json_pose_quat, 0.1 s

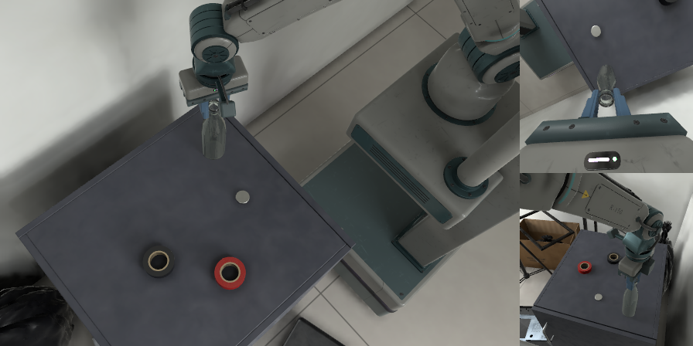R 337 454 182, 0 -1 -100, 35 94 -1, 26. Camera -37 773 1028, 24 -32 -92, -67 -74 9
{"arm": {"position": [0.337, 0.454, 0.182], "rotation": [0.001, 0.180, 0.984, -0.003], "gripper": 0.026}}

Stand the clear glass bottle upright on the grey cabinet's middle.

{"arm": {"position": [0.337, 0.455, 0.184], "rotation": [0.000, 0.180, 0.984, -0.003], "gripper": 0.000}}
